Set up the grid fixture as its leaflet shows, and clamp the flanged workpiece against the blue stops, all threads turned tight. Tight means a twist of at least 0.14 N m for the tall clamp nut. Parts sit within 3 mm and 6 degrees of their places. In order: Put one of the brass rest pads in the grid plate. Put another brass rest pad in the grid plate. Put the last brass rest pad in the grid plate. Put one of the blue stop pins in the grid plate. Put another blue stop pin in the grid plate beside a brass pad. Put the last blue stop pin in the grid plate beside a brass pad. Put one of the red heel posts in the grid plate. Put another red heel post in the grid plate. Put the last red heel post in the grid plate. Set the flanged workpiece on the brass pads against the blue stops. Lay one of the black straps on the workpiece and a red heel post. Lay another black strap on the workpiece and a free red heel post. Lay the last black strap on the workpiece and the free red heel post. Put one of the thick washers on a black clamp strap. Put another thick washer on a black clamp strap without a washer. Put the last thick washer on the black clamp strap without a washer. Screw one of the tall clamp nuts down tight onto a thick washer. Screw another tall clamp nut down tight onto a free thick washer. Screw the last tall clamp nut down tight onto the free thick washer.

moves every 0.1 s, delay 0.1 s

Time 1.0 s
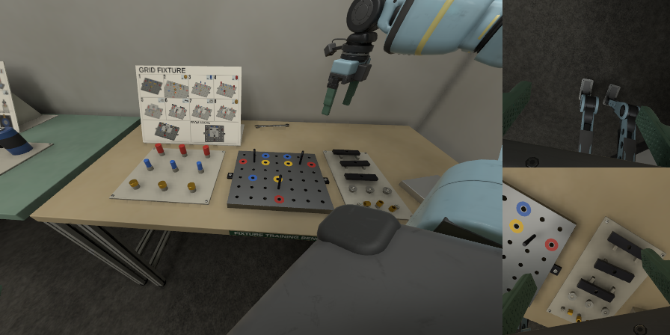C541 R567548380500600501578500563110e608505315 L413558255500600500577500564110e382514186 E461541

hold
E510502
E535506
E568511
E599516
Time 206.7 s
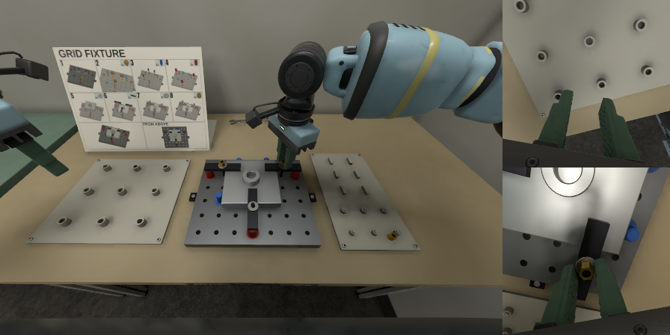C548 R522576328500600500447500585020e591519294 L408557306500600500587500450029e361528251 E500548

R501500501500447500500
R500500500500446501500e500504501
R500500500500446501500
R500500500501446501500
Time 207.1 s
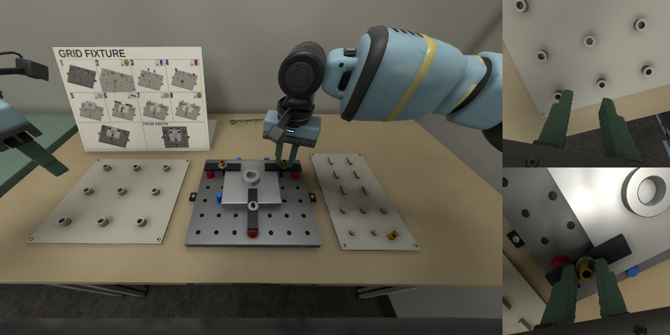C548 R522576328500600499402500521020e591522294 L408557306500600500587500450029e361528251 E500548

R500500500500458500500e500505501
R500500500500480500500
R499500500500495500500
hold
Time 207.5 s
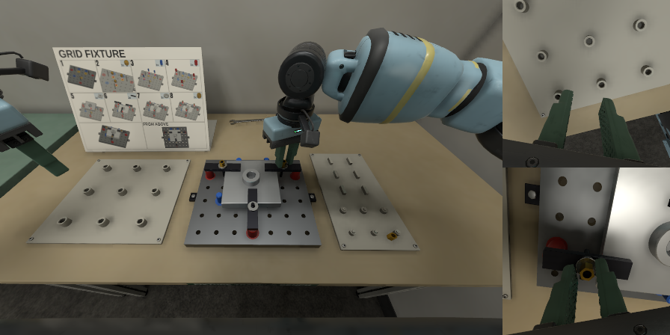C548 R522576328500600500407500463020e591524295 L409557306500600500587500450029e361528251 E500548

R500500500500500500500
hold
hold
R500500500500500500480
hold
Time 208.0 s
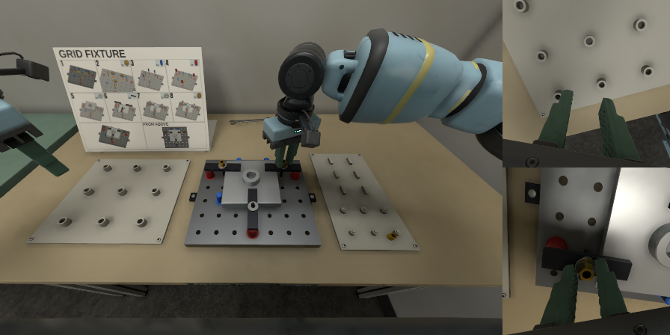C548 R522576328500600500407500463019e591524295 L408557306500600500587500450029e361528251 E500548

hold
hold
R500500500500512500500
R500500500500534500500e500495499
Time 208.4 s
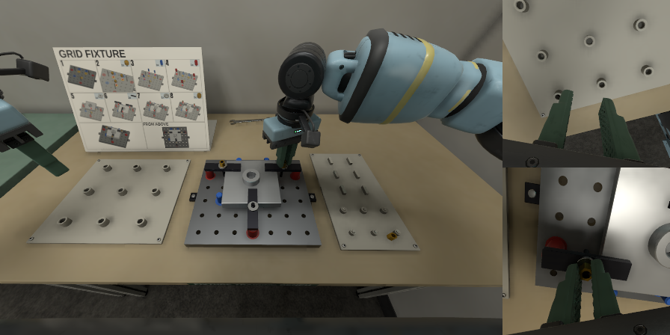C548 R522576328500600500406500465012e591524295 L408557306500600500587500450029e361528251 E500548

R501500500500549499500
R501500500500553499500e499493499
R501500500500554499500
R501500500500554499500e499494499
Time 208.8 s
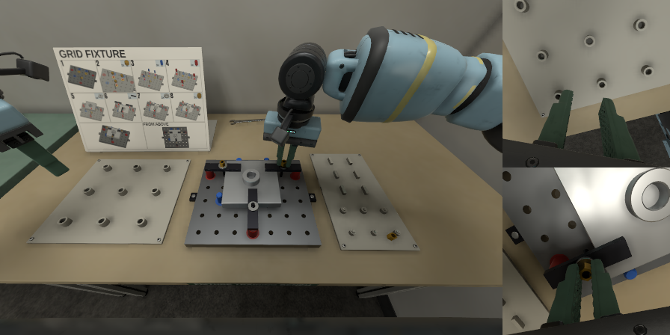C548 R522577328500600500410500543012e591522294 L409557306500600500587500450029e361528251 E500548

R501500500500554499500
R501500500500554499500e498493499
R501500500499554499500
R501500500499553499500e497492499
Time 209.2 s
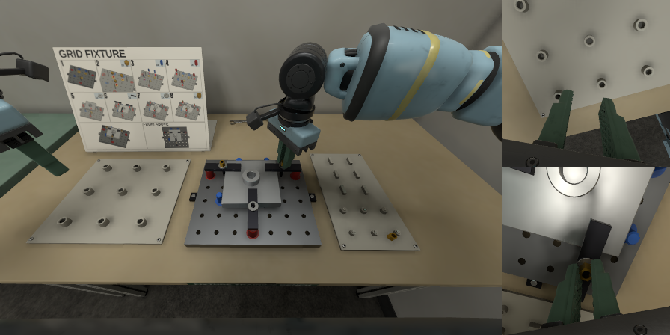C548 R522576328499600500459499591012e591520294 L408557306500600500587500450029e361528251 E500548

R501500500499554499500
R501500500499554499500e497489498
R501500500499554499500
R501500500499554499500
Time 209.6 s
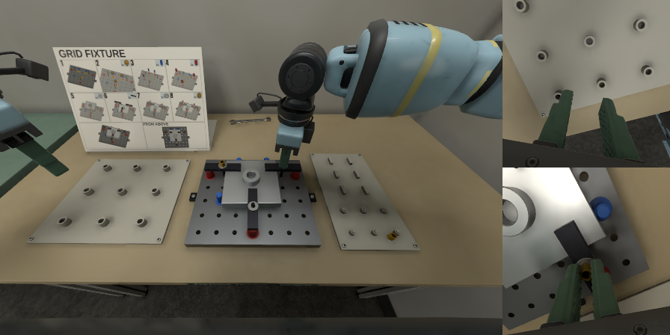C548 R522577328499600500537500593012e591517293 L409557306500600500587500450029e361528251 E500548

R501500500499554499500e498492498
R501500500500554499500
R501500500500554499500e496490498
R501500500499554499500
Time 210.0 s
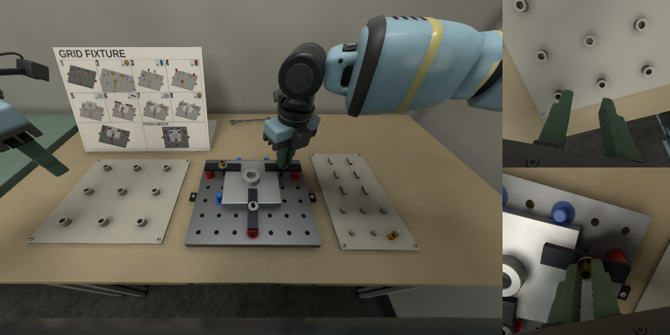C548 R522576328500600500593500537012e590513292 L409557306500600500587500450029e361528251 E500548

R501501500499554499500e495490498
R501501500500554499500
R501501500500554499500
R501501500500554499500e495489497
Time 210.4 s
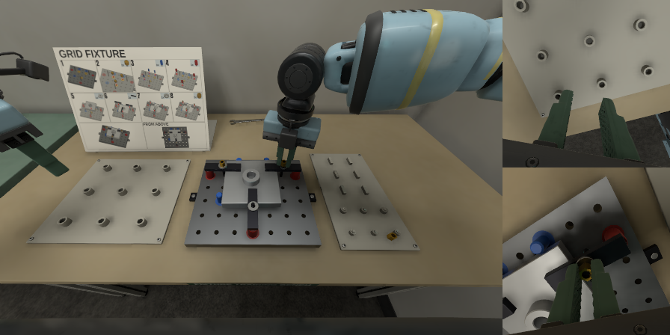C548 R522577328500600500591500459012e588509291 L408557306500600500587500450029e361528251 E500548

R501501500500554499500
R501501500500554499500e494487496
R501501500500554499500
R501501500499554499500e493488496
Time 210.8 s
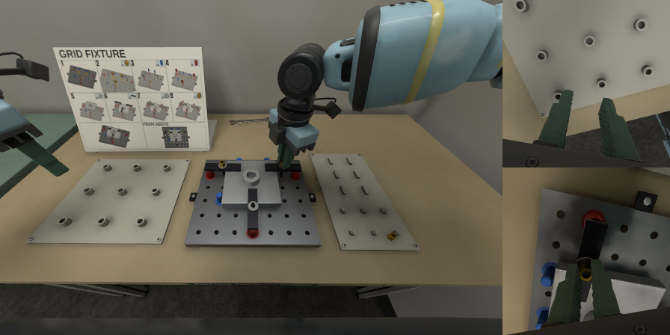C548 R522577328499600500533500406012e587504290 L408557306500600500587500450029e361528251 E500548

R501501500499542499500
R501501500500520499500
R501501500500506499500
hold
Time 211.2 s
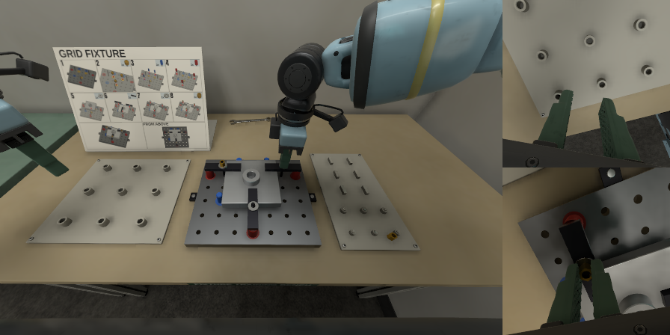C548 R522576328499600500485500401012e585501288 L408557306500600500587500450029e361528251 E500548

hold
R501501500500499499510
R501501500500499499508
hold
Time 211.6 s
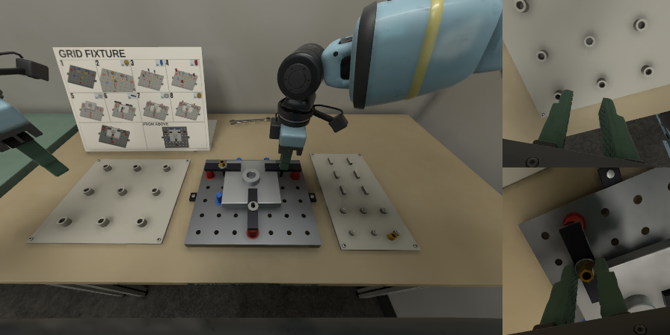C548 R522577328500600500485500401022e585501288 L408557306500600500587500450029e361528251 E500548

hold
R500499500500488500500
R500499500500466501500
R500500500500451501500e506510503
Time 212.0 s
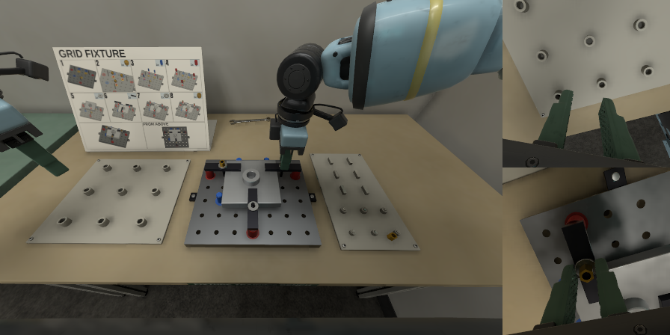C548 R522577328500600500499500400020e585501289 L409557306500600500587500450029e361528251 E500548

R500501500500447500500
R500500500500446500500e503510504
R500500500500446501500
R500500500500445501500
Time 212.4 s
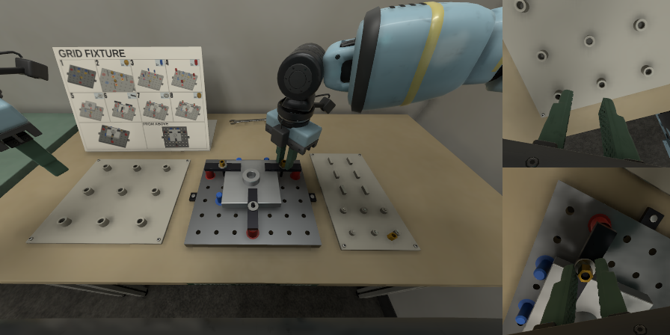C548 R522577328500600500570500429020e587506290 L409557306500600500587500450029e361528251 E500548

R500501500500446500500e503510503
R499500500500447500500
R499499500500446500500e503508502
R500500500500445501500
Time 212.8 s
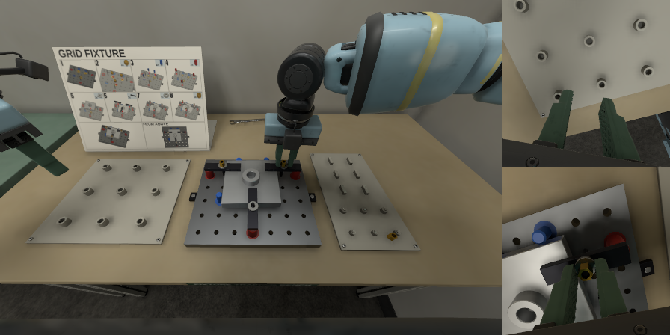C548 R522577328500600500600500501020e589510292 L408557306500600500587500450029e361528251 E500548

R500500500500446500500e502508502
R500501500500446500500
R500500500500446500500e501507502
R500500500500446500500
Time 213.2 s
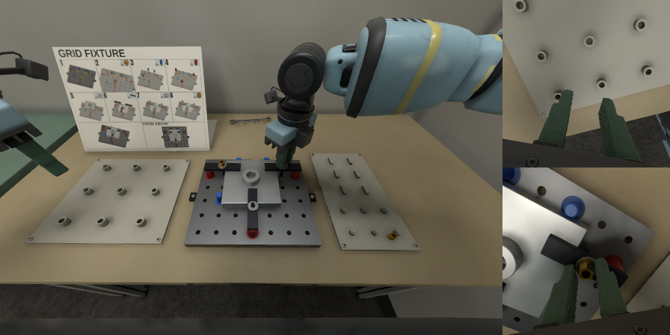C548 R522577328500600500568500573020e590514293 L408557306500600500587500450029e361528251 E500548

R500500500500446501500e501507502
R500500500500446501500
R500500500500446500500e501505501
R500500500500446500500
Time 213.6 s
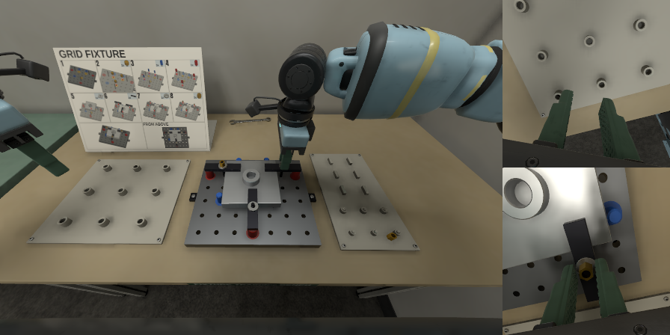C548 R522577328499600500495500600020e591518293 L408557306500600500587500450029e361528251 E500548

R500500500500445500500
R500501500500446500500e501506501
R500500500500446500500
R500499500500446501500e501506501
